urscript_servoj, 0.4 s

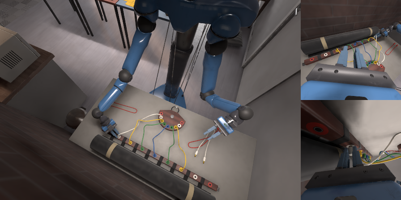R joints 10 42 43 46 -78 -87, 706 -163 54, 26 67 -70, -94 35 -1, 15. L joints 45 17 122 66 -102 138, 509 370 308, 75 -52 -42, -57 -82 -1, 22. Torso joints 676. Base. Camera 774 158 1080, -38 -20 -90, -44 90 -1
servoj([0.1691, 0.7292, 0.7423, 0.8028, -1.3653, -1.5191]) # right
rq_move(215) # right
servoj([0.7847, 0.3020, 2.1266, 1.1471, -1.7876, 2.4153]) # left
rq_move(194) # left
set_torso([0.676])
set_base([0.000, 0.000, 0.0000])

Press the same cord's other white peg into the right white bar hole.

servoj([0.1656, 0.7442, 0.7023, 0.7835, -1.3617, -1.5314]) # right
rq_move(254) # right
servoj([0.7803, 0.3053, 2.1256, 1.1436, -1.7872, 2.4187]) # left
set_torso([0.675])
set_base([0.000, 0.000, 0.0003])
